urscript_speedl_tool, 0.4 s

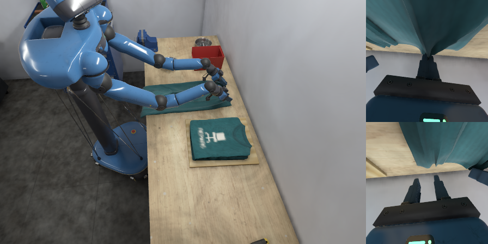R 341 1035 959, 68 68 26, -36 0 93, 36. L 337 1054 1113, 72 68 -13, 18 0 98, 3. Base. Camera 1991, 2 81 58, 100 -3 0

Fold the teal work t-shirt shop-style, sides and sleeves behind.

speedl(in_tool([0.000, 0.000, 0.000, 0.00, 0.00, 0.00]), a=5) # right
rq_move(157) # right
speedl(in_tool([-0.012, -0.007, -0.012, 0.01, 0.00, 0.01]), a=5) # left
rq_move(255) # left
set_base([0.000, 0.000, 0.000])
